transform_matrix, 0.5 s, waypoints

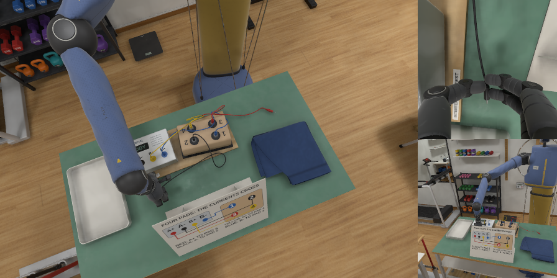R 931 -411 39, 0 0 -100, 94 35 0, 0, tips 0 -14 157, 15 4 160, -15 13 160. Base. Camera 1032 -166 1047, -30 0 -95, 9 100 -3
matrix: -0.351 0.936 0.000 0.931 0.936 0.351 -0.001 -0.411 0.000 0.000 -1.000 0.039; gripper: 0.000; thumb: 0.000 -0.014 0.157; index: 0.015 0.004 0.160; middle: -0.015 0.013 0.160
base: 0.000 0.000 0.000

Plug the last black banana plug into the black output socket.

matrix: -0.140 0.974 0.177 0.925 0.914 0.059 0.401 -0.416 0.380 0.218 -0.899 0.165; thumb: 0.000 -0.006 0.154; index: 0.015 -0.003 0.156; middle: -0.015 0.004 0.157
base: 0.000 0.000 0.001
